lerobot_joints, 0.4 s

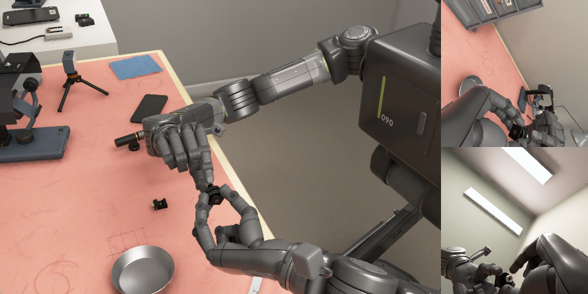R joints 76 14 -54 64 -17 46 89, 595 98 220, 8 96 -26, -1 26 97, 8, tips 15 30 125, 15 64 126, 7 44 74, -10 40 66, -22 39 60. L joints 73 50 -52 89 128 -41 71, 595 129 212, -8 -97 22, -84 18 51, 14, tips 14 -30 124, 24 -58 125, 6 -60 125, -10 -43 56, -22 -42 51. Torso joints 210. Camera 771 526 616, -34 -74 -58, -91 42 0
{"right_j1.pos": 76.1, "right_j2.pos": 14.2, "right_j3.pos": -53.9, "right_j4.pos": 63.8, "right_j5.pos": -17.4, "right_j6.pos": 45.6, "right_j7.pos": 89.1, "right_grip.pos": 9, "right_thumb_x.pos": 14.8, "right_thumb_y.pos": 30.4, "right_thumb_z.pos": 124.6, "right_index_x.pos": 15.4, "right_index_y.pos": 63.5, "right_index_z.pos": 125.6, "right_middle_x.pos": 6.7, "right_middle_y.pos": 43.9, "right_middle_z.pos": 74.2, "right_ring_x.pos": -9.9, "right_ring_y.pos": 40.0, "right_ring_z.pos": 66.1, "right_little_x.pos": -21.6, "right_little_y.pos": 39.2, "right_little_z.pos": 59.6, "left_j1.pos": 72.9, "left_j2.pos": 50.3, "left_j3.pos": -51.7, "left_j4.pos": 88.7, "left_j5.pos": 128.2, "left_j6.pos": -41.2, "left_j7.pos": 71.3, "left_grip.pos": 15, "left_thumb_x.pos": 14.0, "left_thumb_y.pos": -30.1, "left_thumb_z.pos": 124.2, "left_index_x.pos": 23.9, "left_index_y.pos": -58.3, "left_index_z.pos": 125.5, "left_middle_x.pos": 5.6, "left_middle_y.pos": -60.2, "left_middle_z.pos": 124.9, "left_ring_x.pos": -10.1, "left_ring_y.pos": -42.6, "left_ring_z.pos": 56.1, "left_little_x.pos": -21.9, "left_little_y.pos": -41.8, "left_little_z.pos": 50.7, "t1.pos": 209.9}

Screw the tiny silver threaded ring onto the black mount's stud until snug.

{"right_j1.pos": 77.0, "right_j2.pos": 12.8, "right_j3.pos": -53.3, "right_j4.pos": 60.3, "right_j5.pos": -18.2, "right_j6.pos": 51.1, "right_j7.pos": 85.1, "right_grip.pos": 9, "right_thumb_x.pos": 14.7, "right_thumb_y.pos": 30.5, "right_thumb_z.pos": 124.6, "right_index_x.pos": 14.9, "right_index_y.pos": 64.0, "right_index_z.pos": 125.6, "right_middle_x.pos": 6.6, "right_middle_y.pos": 44.1, "right_middle_z.pos": 73.8, "right_ring_x.pos": -9.9, "right_ring_y.pos": 40.2, "right_ring_z.pos": 65.5, "right_little_x.pos": -21.2, "right_little_y.pos": 39.3, "right_little_z.pos": 59.1, "left_j1.pos": 72.8, "left_j2.pos": 50.3, "left_j3.pos": -51.7, "left_j4.pos": 88.7, "left_j5.pos": 128.2, "left_j6.pos": -41.2, "left_j7.pos": 71.3, "left_grip.pos": 0, "left_thumb_x.pos": 17.6, "left_thumb_y.pos": -54.2, "left_thumb_z.pos": 116.0, "left_index_x.pos": 20.5, "left_index_y.pos": -43.4, "left_index_z.pos": 119.7, "left_middle_x.pos": 5.4, "left_middle_y.pos": -49.8, "left_middle_z.pos": 120.3, "left_ring_x.pos": -10.6, "left_ring_y.pos": -42.1, "left_ring_z.pos": 55.9, "left_little_x.pos": -21.5, "left_little_y.pos": -41.8, "left_little_z.pos": 50.6, "t1.pos": 210.0}
